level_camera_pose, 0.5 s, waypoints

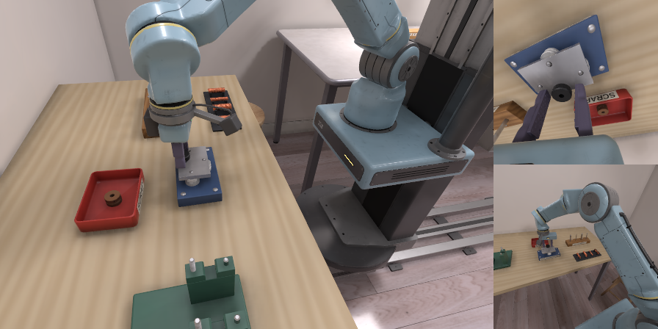R -104 318 386, 0 100 0, 5 0 -100, 37. Base. Camera 384, 2 64 77, 100 -4 0
R474579347500600500505500400037 B500500500

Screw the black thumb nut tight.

R478579350500600500593500464037
